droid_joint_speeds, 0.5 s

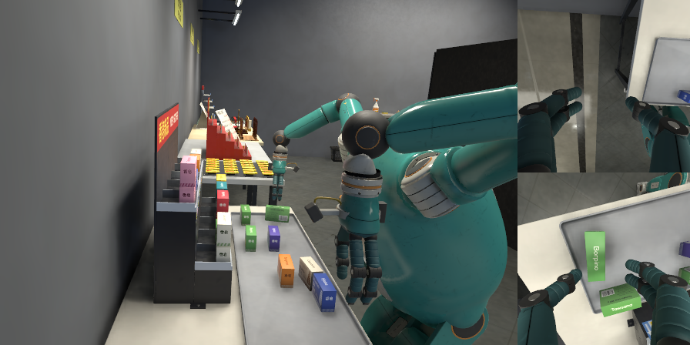R joints 90 130 -105 100 119 -58 -102, 257 -617 837, 2 10 -99, 17 98 10, 62, tips 0 -40 146, 12 39 147, -12 39 147. L joints 72 136 -51 128 -59 76 -72, 302 437 992, 0 0 -100, 1 -100 0, 62, tips 0 40 145, 12 -39 146, -12 -39 146. Torso joints 411. Base. Camera 524 1018 1293, -11 -97 -21, -99 10 6

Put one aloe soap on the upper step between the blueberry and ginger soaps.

[-0.01, -0.01, -0.09, -0.05, 0.05, 0.07, -0.02, 0.51, 0.000, 0.004, 0.000, 0.000, -0.004, 0.000, 0.000, -0.004, 0.000, 0.00, 0.00, 0.00, 0.00, 0.00, 0.00, 0.00, 0.51, 0.000, 0.000, 0.000, 0.000, 0.000, 0.000, 0.000, 0.000, 0.000, -0.001, 0.000, 0.000, 0.000]
